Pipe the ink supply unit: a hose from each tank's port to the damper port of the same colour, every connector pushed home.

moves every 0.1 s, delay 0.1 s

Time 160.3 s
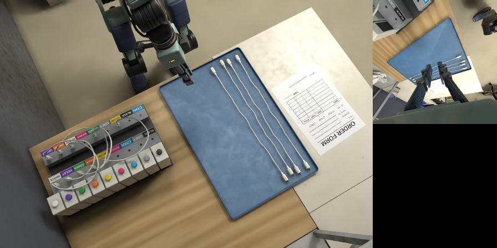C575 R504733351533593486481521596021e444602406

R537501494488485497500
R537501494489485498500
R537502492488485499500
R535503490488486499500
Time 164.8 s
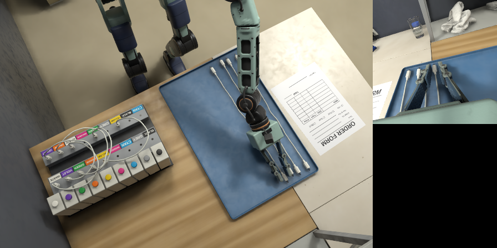C575 R582783282544546423413500450022e535695403

hold
hold
R500500500500500500479
hold
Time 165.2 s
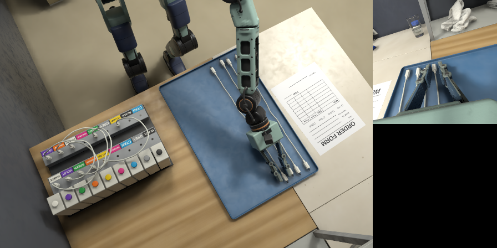C575 R582784282544546423413500450022e535696402

hold
hold
hold
hold
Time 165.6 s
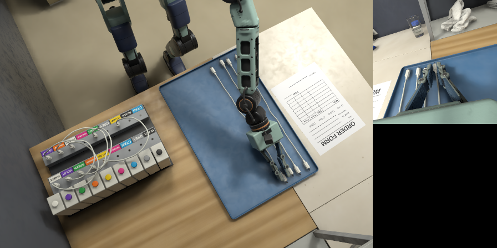C575 R582784282544546423413500450013e535696402

hold
hold
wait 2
R500499500
hold
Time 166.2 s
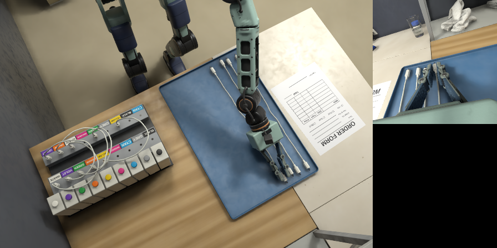C575 R582784282544546423413500450012e535696402

hold
hold
R500491500
R499480501500501499500
R494473506503504497500e507463502
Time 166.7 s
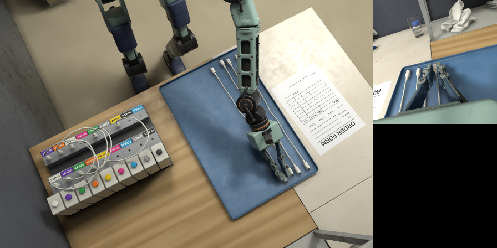C575 R582782282544546423413500450012e535694403

R489472512507508494500e508454505
R486475516510510491500
R484480518511512490500
R483483519511512491500
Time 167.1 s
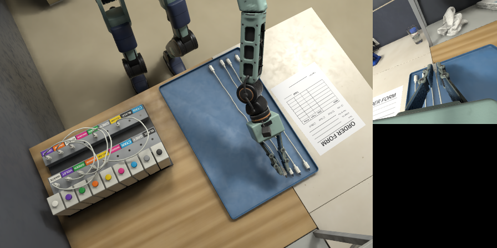C575 R577770288540549423409515462012e539672405

R483483519511512491500
R483482519511512490500
R484483519511512490500
R483483519511512490500
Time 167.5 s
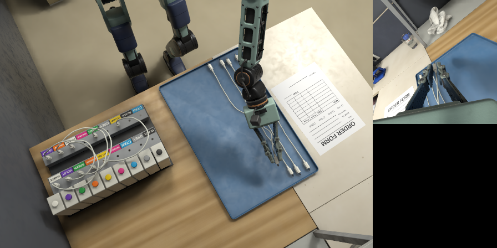C575 R570763295535555424407531480012e537659407

R483483518511512490500
R483482518511512490500
R483482518511512490500
R483482518511512491500
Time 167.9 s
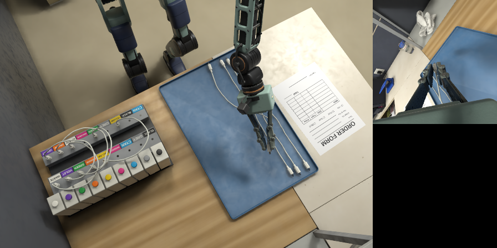C575 R562754305530562428413548506012e530639408

R483482518511512490500
R483483519511512490500
R483484518511512490500e473468497
R482484517511512490500
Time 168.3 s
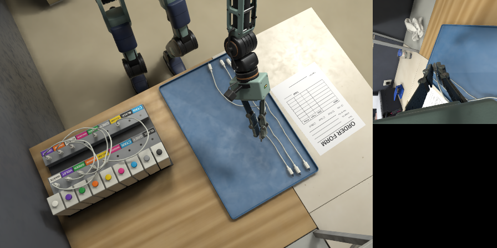C575 R555746314527569433424558529012e520624409

R483485515511512491500
R483487515510513491500
R482489514510513491500
R482490513510513490500
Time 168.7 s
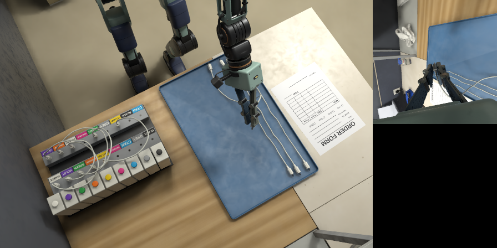C575 R548740321526575439441562552012e509614409

R482491512509514490500
R482493511509514491500
R482494510509514492500
R481496508509514492500
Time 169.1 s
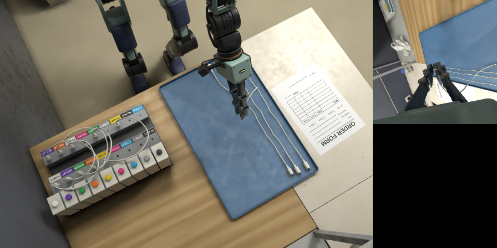C575 R540736326525579444463561570012e500608410

R481497507508514491500
R481499507508514491500
R481500506508515492500
R481501504508515492500
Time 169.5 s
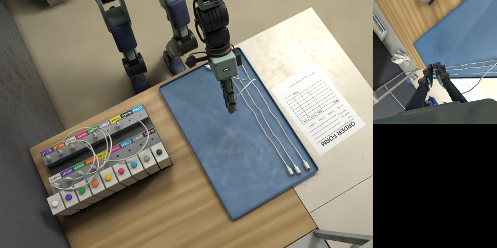C575 R532735329524582448485556581012e493605409

R481502503507515492500
R480504502507516493500
R481506502507516493500
R481507501507515493500
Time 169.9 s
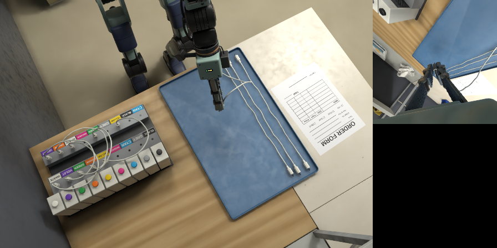C575 R524736331522585452511547588012e487603408

R480507500507515493500
R480507499507516493500
R480508499507516493500
R479509498507516493500
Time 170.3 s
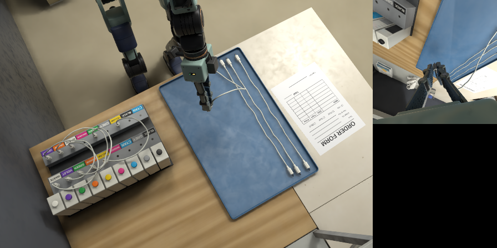C575 R515739331520587456537535586012e481604404

R479510498506516493500
R479510497506516493500
R478511496506516493500
R477512495505516493500
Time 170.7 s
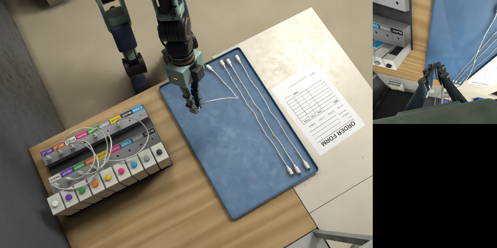C575 R505744330519590460563520575012e472606398

R476514493505516492500
R473517489504516492500
R471521484503516492500
R468522480502515493500
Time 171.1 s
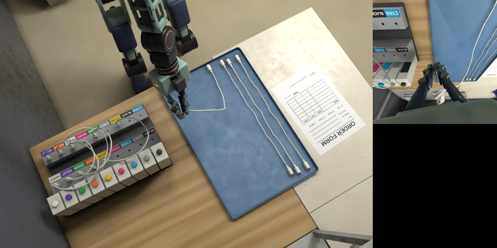C575 R494751327520590461581507558012e458612390

R465519478501512494500
R464512480500507496500
R465504482
R465501482500501500500
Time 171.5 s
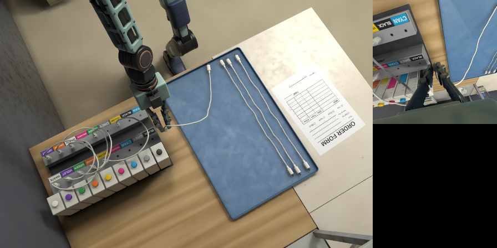C575 R481758319521589460589500546012e446619385

R467500482
R467500482
R466500482
R467500483499500500500
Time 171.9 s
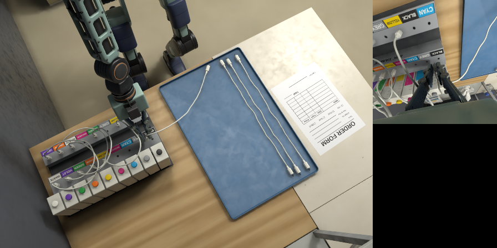C575 R466758311520589460589500545012e438622385

R467499482e489507498
R467500482e492508497
R469500483e491509497
R475500487e492507498
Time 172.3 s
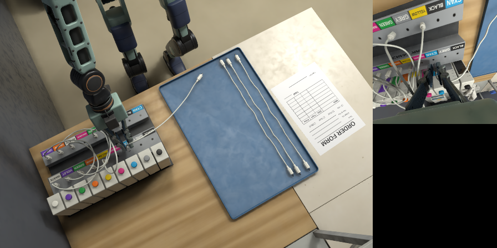C575 R452758303521589459589500545012e433625384

R484499492e495505499
R492499496e498502500
Re499501500
R500500500
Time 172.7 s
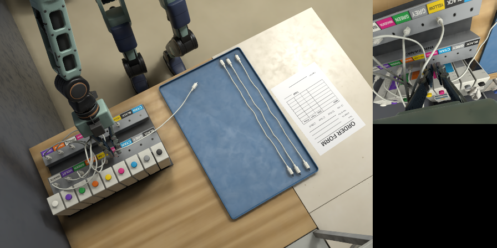C575 R444758299521589459589500545012e430628384

hold
hold
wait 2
R500505501
R499510501501500499500
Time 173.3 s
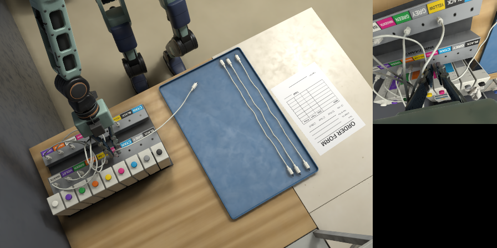C575 R444758299521589459589500545012e430628383

R499511501
R500510501
R500509501
R500511502
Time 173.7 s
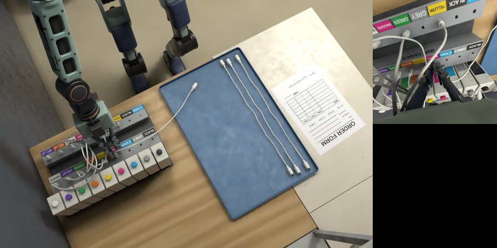C575 R444762300521589459589499545012e428631382

R500516502
R501521503
R501525504
R501528504
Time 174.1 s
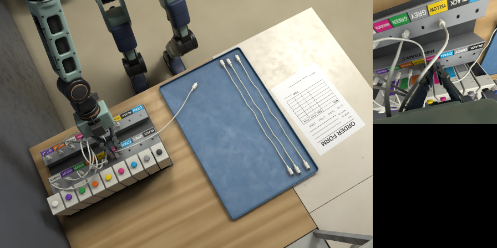C575 R444763300522588457589500545012e425633382

R501527504
R501521505
R501514504
R500507502
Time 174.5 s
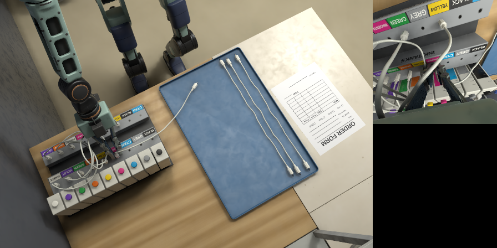C575 R444765299522587456589500545012e424634382

R500501501
R500496500
R500495500
hold
